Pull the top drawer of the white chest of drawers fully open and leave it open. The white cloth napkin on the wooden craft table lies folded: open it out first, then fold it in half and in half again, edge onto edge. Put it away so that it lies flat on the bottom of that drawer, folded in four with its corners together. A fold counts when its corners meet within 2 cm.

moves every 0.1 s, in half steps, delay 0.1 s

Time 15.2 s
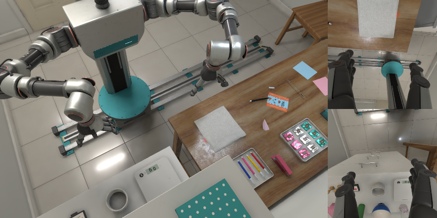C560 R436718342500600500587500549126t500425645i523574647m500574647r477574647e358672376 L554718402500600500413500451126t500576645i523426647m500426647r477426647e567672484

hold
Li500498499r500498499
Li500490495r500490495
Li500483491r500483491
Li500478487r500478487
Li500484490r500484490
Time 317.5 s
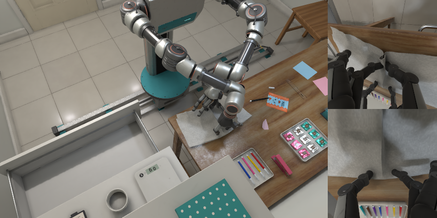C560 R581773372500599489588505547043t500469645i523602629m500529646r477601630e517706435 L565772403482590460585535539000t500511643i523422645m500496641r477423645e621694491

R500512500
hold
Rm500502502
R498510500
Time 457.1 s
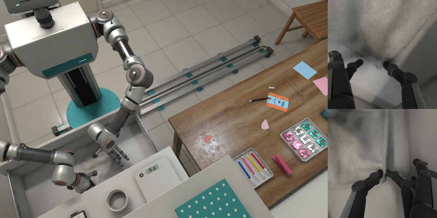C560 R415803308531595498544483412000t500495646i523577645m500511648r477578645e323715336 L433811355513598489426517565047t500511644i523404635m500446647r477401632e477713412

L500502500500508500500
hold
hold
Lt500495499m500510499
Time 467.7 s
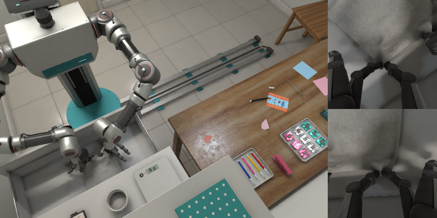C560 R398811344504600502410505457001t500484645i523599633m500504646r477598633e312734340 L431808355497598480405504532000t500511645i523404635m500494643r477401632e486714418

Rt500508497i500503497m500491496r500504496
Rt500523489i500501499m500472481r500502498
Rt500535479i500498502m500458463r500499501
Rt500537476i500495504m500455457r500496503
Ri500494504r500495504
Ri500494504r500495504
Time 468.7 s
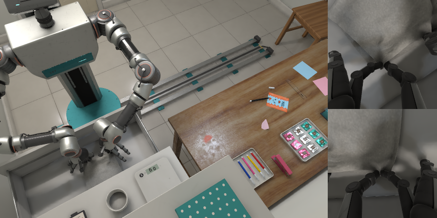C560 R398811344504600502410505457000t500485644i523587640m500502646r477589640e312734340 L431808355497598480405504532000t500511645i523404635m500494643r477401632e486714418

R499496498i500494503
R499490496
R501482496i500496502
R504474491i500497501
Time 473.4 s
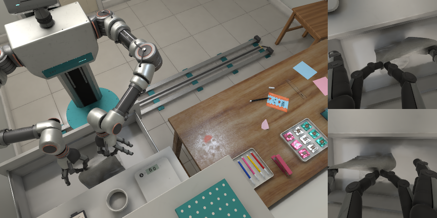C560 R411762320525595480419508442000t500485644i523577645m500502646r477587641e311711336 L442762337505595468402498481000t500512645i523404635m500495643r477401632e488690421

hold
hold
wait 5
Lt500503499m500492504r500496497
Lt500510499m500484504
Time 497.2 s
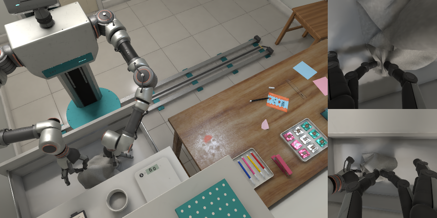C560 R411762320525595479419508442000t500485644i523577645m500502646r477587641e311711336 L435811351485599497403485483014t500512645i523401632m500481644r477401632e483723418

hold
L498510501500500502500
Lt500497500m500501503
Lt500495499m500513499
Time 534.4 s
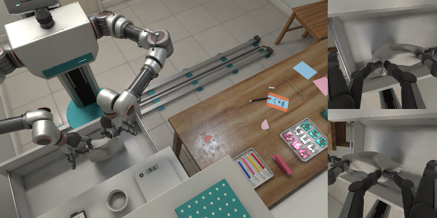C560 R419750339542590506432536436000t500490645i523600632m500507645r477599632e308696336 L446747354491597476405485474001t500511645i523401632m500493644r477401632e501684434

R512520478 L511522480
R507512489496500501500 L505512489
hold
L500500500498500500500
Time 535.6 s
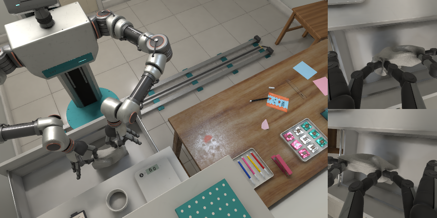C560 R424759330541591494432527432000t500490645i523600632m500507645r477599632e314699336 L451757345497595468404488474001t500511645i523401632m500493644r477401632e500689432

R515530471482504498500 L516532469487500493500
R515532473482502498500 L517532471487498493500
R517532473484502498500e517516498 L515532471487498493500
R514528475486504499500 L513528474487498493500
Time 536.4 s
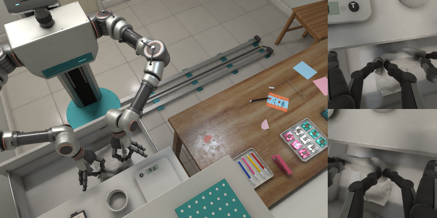C560 R430771319542587475430514430000t500490645i523600632m500507645r477599632e321706336 L458768334506588453404493474001t500511645i523401632m500493644r477401632e497693428

hold
hold
hold
R499514498500502502500 L499518498
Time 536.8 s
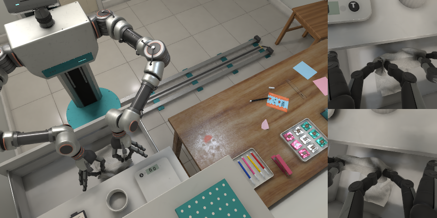C560 R430771319543587474430514430000t500490645i523600632m500507645r477599632e321706336 L458769334506588453404493474001t500511645i523401632m500493644r477401632e497693428

R497530497 L497536495
R497538497 L494546499
R497536497500502502500 L491544504501498502500
R492532506501502504500e502506500 L485534517503494505500
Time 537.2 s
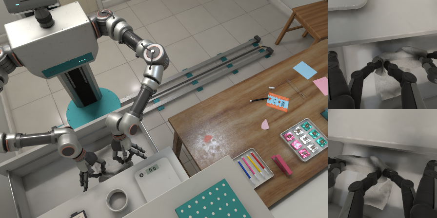C560 R429778319541587473429513431000t500490645i523600632m500507645r477599632e321709336 L457776333506588453404493474001t500511645i523401632m500493644r477401632e496697426

R485526517503500505500 L479526528504492507500
R482518524503500505500 L477520534504490507500
R479512528505500505500 L475516535506490508500
R479512528505500505500 L475516535508490510500
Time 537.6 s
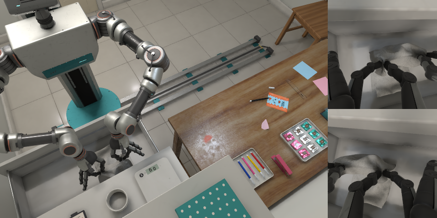C560 R426783323538589475428511432000t500490645i523600632m500507645r477599632e321711336 L452782339504590456406488467001t500511645i523401632m500493644r477401632e496700427

R481512528507500506500 L478516532508488510500
R483516529507500506500 L483520527506488510500
R481518526507500506500 L484522525506490510500e499506498
R482520522509500506500 L484522523508490508500e499510498
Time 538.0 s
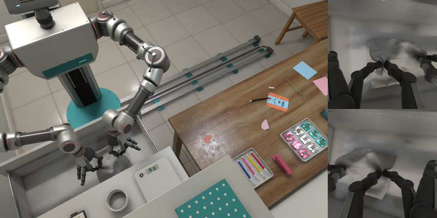C560 R422786329534591479427511432000t500490645i523600632m500507645r477599632e319712336 L447786346501592461410483459001t500511645i523401632m500493644r477401632e497702427

R484522523509500506500 L483522520508490508500e499514498
R485520521507500506500 L487522519506490508500e499512498
R488516516505500503500 L490516516504492507500
R494508507 L494508509503496505500
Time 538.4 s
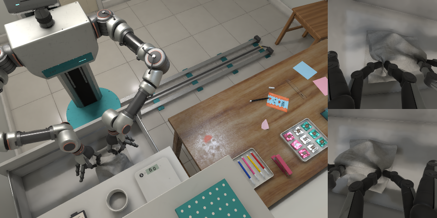C560 R418790334530594484427512433000t500490645i523600632m500507645r477599632e318713336 L444791350498594465415480451001t500511645i523401632m500493644r477401632e497704427

hold
L500500500
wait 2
Lr500505504
Lr500516511
Lr500517511
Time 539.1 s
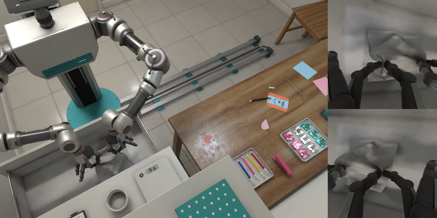C560 R418791334530594484427512433000t500490645i523600632m500507645r477599632e318714336 L443791351497594466416480450001t500511645i523401632m500493644r477401632e497705427

hold
Lr500509504
Lr500507502
Lr500507502
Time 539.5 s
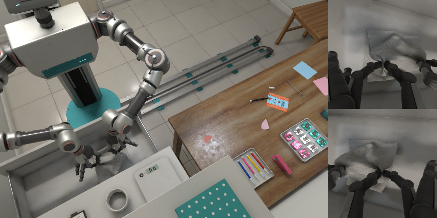C560 R418791334530594484427512433000t500490645i523600632m500507645r477599632e318714336 L443791351497594466416480450001t500511645i523401632m500493644r477418643e497705427

Lr500507502
Lr500508502
Lr500508501
Lr500507501
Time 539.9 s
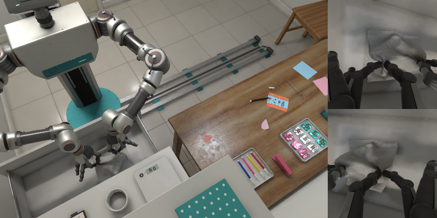C560 R418791334530594484427512433000t500490645i523600632m500507645r477599632e318714336 L443791351497594466416480450001t500511645i523401632m500493644r477427646e497705427

Lr500506500
R500500502 L500500500500498500500
R497502503502500500500 L495504503501492502500
R493504504 L492508506503486505500
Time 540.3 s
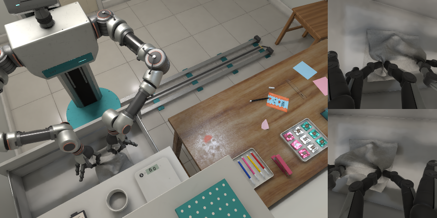C560 R418791334530594484427512433000t500490645i523600632m500507645r477599632e318714336 L443791351497594466416479450001t500511645i523401632m500493644r477435646e497705427

R490504506502500500500 L490508508502484507500
R490506506 L488508507502484509500
R492506506501500502500 L490508508502482507500
R492504506 L490510508502482507500
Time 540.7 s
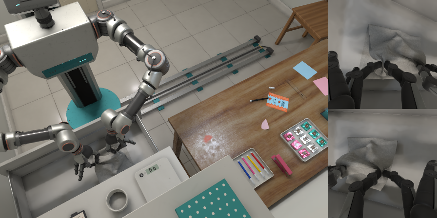C560 R416792335530594486427513433000t500490645i523600632m500507645r477599632e316714336 L441793353496594467423476440001t500511645i523401632m500493644r477436646e497706427

R493504504502498500500 L488510507504482507500
R493504504 L488508507504482509500
R493504504502500500500 L490508508502482509500
R493504504 L491510510502484507500
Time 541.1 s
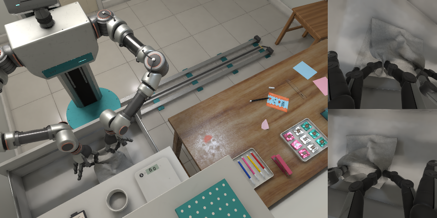C560 R414793336529595487427513433000t500490645i523600632m500507645r477599632e315714336 L439795354495595469434474430001t500511645i523401632m500493644r477436646e496708426

R493504504502500500500 L490508508502484507500
R495504503 L490508506502486507500
R495502503501500502500 L492506506503488505500
R495502503 L495504505501490502500
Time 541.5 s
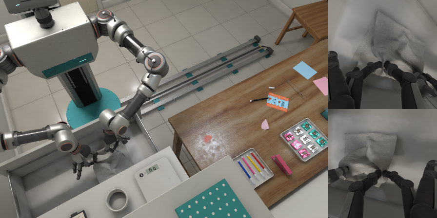C560 R413794337529595488427514433000t500490645i523600632m500507645r477599632e314715336 L437797356494595470444472422001t500511645i523401632m500493644r477436646e496710426

L498502501
hold
hold
R495506497 L493512496
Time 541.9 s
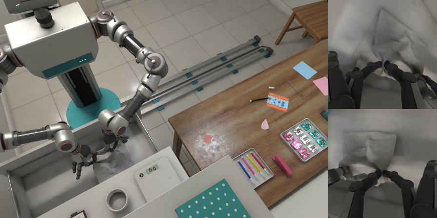C560 R412794338528595488427513433000t500490645i523600632m500507645r477599632e314715336 L436797357494595471448472419001t500511645i523401632m500493644r477436646e496710426

R489514493e492498500 L487526493
R489524493 L489532493
R493530496 L493532496
R498528500 L496528499500500502500
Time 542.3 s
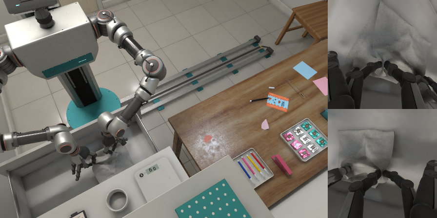C560 R410797337528595488427513433000t500490645i523600632m500507645r477599632e313715336 L434802355494595471448472419001t500511645i523401632m500493644r477436646e494713424

R500520500 L500522500
R505512503 L507512504
R511504507 L511502507
R513500507 L513500507
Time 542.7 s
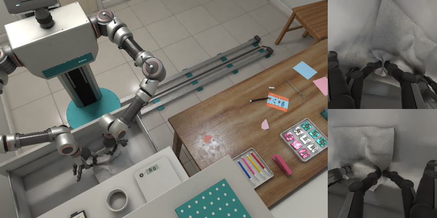C560 R411802337528595488427513433000t500490645i523600632m500507645r477599632e313718337 L434806356493595471448471419001t500511645i523401632m500493644r477436646e493716424

R513500505 L513500505
R513500505 L513500505
R513500505 L513500505
Le502492500
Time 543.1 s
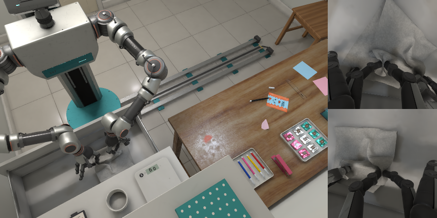C560 R414802338528595488427513433000t500490645i523600632m500507645r477599632e316719337 L437806357493595471449471419001t500511645i523401632m500493644r477436646e495716426

hold
hold
R500500500
R500498500
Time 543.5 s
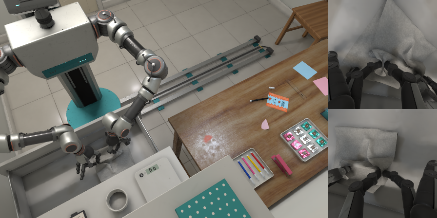C560 R414802339528595488427513433000t500490645i523600632m500507645r477599632e317719337 L438806357493595471448471419001t500511645i523401632m500493644r477436646e496715426

R496494499 L498494500
R492490498 L494490501
R490492506 L490492508
R490496514 L490498514
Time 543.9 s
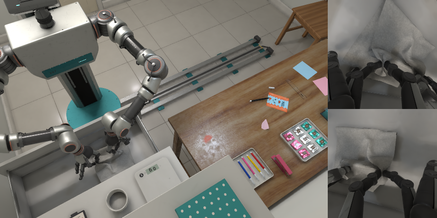C560 R413800338528595488427513433000t500490645i523600632m500507645r477599632e316719337 L437805358493595470448471419001t500511645i523401632m500493644r477436646e496714426

R495506511e489520503 L495506511
R499514504e490530506 L497512503
hold
R500504500 L502504500
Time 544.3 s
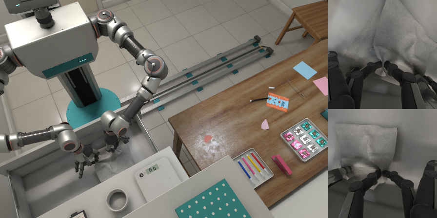C560 R412802340528595488427513433000t500490645i523600632m500507645r477599632e314722337 L436806359493595470448471419001t500511645i523401632m500493644r477436646e496715426

R507500504 L507502504
R513500505 L515502506
R517500506 L517502506
R518500509e512516503 L517502506
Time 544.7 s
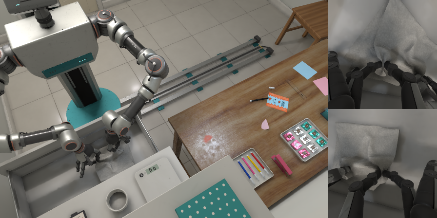C560 R414802341528595488427513433000t500490645i523600632m500507645r477599632e315723337 L438806360493595471449472419001t500511645i523401632m500493644r477437646e497715427

R518500509e511524505 L517502506
R515500508e509520504 L517502506
R509500504 L511502505
hold
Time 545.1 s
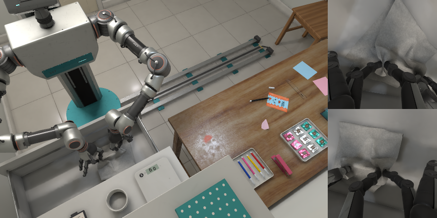C560 R417802343528595488427513433000t500490645i523600632m500507645r477599632e318727338 L441806362493595471449472419001t500511645i523401632m500493644r477437646e499714430

hold
hold
Li500511507
Li500519512
Li500515510
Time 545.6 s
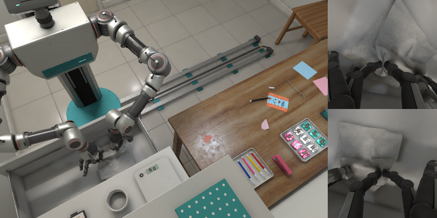C560 R418802343528595488427513433000t500490645i523600632m500507645r477599632e319727338 L441806362493595471448472419001t500511645i523406635m500493644r477437646e499714430

Li500514507
Li500509504
hold
Li500507502
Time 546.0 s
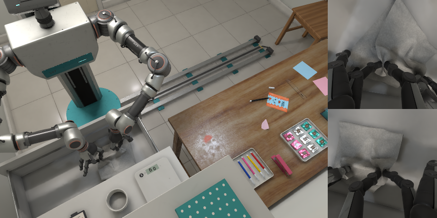C560 R418802343528595488427513433000t500490645i523600632m500507645r477599632e319727338 L441806362493595471448472419001t500511645i523422645m500493644r477437646e499714430

Li500506501
Li500506501
Li500506500
Li500507500
hold
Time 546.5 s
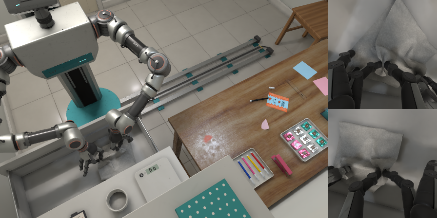C560 R418802343528595488427513433000t500490645i523600632m500507645r477599632e319727338 L441806362493595471448472419001t500511645i523433646m500493644r477437646e499714430

R502496499 L500500500
R514474493 L500492500
R521456489 L498486500500502500500
R514468495 L498490500503512505500
R501490502 L497498503506522510500
